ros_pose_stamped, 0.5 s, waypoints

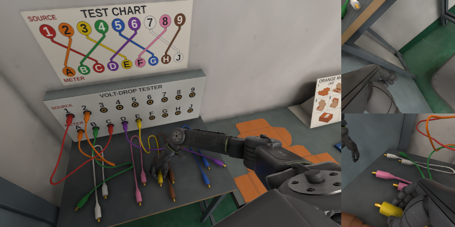R 395 -117 876, -44 16 -88, 35 94 0, 16, tips 13 26 104, 19 54 105, 5 55 105, -8 34 52, -17 33 48. L 123 222 793, -34 6 -94, -94 4 34, 81, tips 13 10 103, 18 -89 104, 3 -90 105, -11 -90 102, -24 -88 86. Base. Head -26 47. Camera 123 -35 1574, 61 -30 -73, -43 -90 0
right_pose: {position: {x: 0.3947, y: -0.1165, z: 0.8763}, orientation: {x: -0.172, y: -0.955, z: -0.043, w: 0.239}}
right_gripper: {position: 0.0163}
right_thumb: {thumb_x: 0.0127, thumb_y: 0.0258, thumb_z: 0.1038}
right_index: {index_x: 0.0195, index_y: 0.0544, index_z: 0.1050}
right_middle: {middle_x: 0.0053, middle_y: 0.0550, middle_z: 0.1049}
right_ring: {ring_x: -0.0079, ring_y: 0.0341, ring_z: 0.0524}
right_little: {little_x: -0.0172, little_y: 0.0326, little_z: 0.0475}
left_pose: {position: {x: 0.1235, y: 0.2223, z: 0.7926}, orientation: {x: 0.678, y: -0.714, z: -0.143, w: 0.103}}
left_gripper: {position: 0.0806}
left_thumb: {thumb_x: 0.0128, thumb_y: 0.0104, thumb_z: 0.1033}
left_index: {index_x: 0.0177, index_y: -0.0892, index_z: 0.1042}
left_middle: {middle_x: 0.0034, middle_y: -0.0896, middle_z: 0.1053}
left_ring: {ring_x: -0.0105, ring_y: -0.0901, ring_z: 0.1021}
left_little: {little_x: -0.0237, little_y: -0.0880, little_z: 0.0857}
base: {forward: 0.0000, left: 0.0000, turn_left: 0.000}
head: {pan: -0.449, tilt: 0.820}

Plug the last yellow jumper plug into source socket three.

right_pose: {position: {x: 0.3951, y: -0.1165, z: 0.9084}, orientation: {x: -0.172, y: -0.955, z: -0.043, w: 0.239}}
right_gripper: {position: 0.0009}
right_thumb: {thumb_x: 0.0137, thumb_y: 0.0338, thumb_z: 0.1018}
right_index: {index_x: 0.0196, index_y: 0.0503, index_z: 0.1040}
right_middle: {middle_x: 0.0053, middle_y: 0.0499, middle_z: 0.1038}
right_ring: {ring_x: -0.0084, ring_y: 0.0340, ring_z: 0.0485}
right_little: {little_x: -0.0170, little_y: 0.0331, little_z: 0.0447}
left_pose: {position: {x: 0.1236, y: 0.2223, z: 0.7926}, orientation: {x: 0.678, y: -0.714, z: -0.143, w: 0.103}}
